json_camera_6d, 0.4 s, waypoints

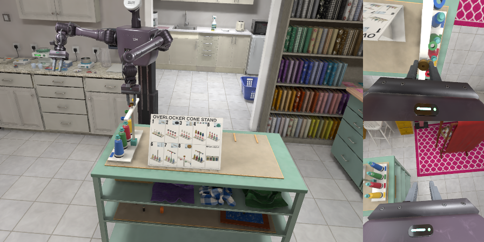R -812 -335 1734, -8 99 -13, -100 -8 5, 30. L -311 -109 1660, -4 88 46, -100 -7 5, 27. Base. Camera 1808, 4 -89 -46
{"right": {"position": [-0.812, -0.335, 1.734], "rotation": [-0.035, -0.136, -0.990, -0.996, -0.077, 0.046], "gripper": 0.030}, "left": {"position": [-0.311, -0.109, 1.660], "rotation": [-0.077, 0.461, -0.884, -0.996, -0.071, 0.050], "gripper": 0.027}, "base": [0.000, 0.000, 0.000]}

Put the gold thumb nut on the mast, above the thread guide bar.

{"right": {"position": [-0.812, -0.335, 1.733], "rotation": [-0.034, -0.136, -0.990, -0.996, -0.078, 0.045], "gripper": 0.030}, "left": {"position": [-0.311, -0.100, 1.664], "rotation": [-0.077, 0.461, -0.884, -0.996, -0.070, 0.050], "gripper": 0.021}, "base": [0.000, 0.000, 0.000]}
